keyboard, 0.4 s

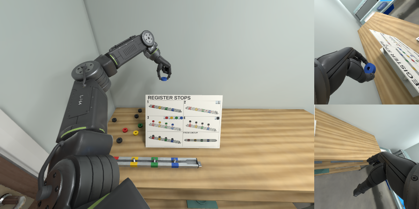R 480 237 -30, 0 100 0, 71 0 70, 81, tips 13 -10 103, 18 89 104, 3 90 105, -11 90 102, -24 88 86. L 39 212 569, -1 100 1, -100 -1 -8, 17, tips 13 -18 104, 13 -58 105, 5 -37 53, -8 -34 48, -18 -34 44. Base. Camera 549, 0 57 82, 100 0 0

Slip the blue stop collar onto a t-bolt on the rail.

L> d34 f4 s85 e16 x15
